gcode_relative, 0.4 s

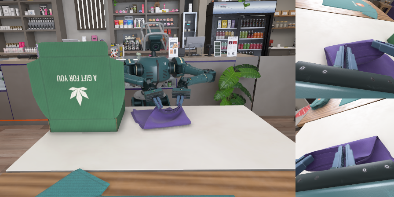R 620 -139 99, 90 9 -43, 2 -99 -15, 6. L 624 -20 101, 79 -47 -40, -51 -86 -1, 7. Base. Camera 1609 -460 472, -92 24 -30, 25 97 -2

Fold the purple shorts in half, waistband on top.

T1 G91 G1 X-41.6 Y5.5 Z-13.2 A0.0 B0.0 C0.0 S6.6
T2 G91 G1 X-41.1 Y5.1 Z-12.7 A0.0 B0.0 C0.0 S6.8
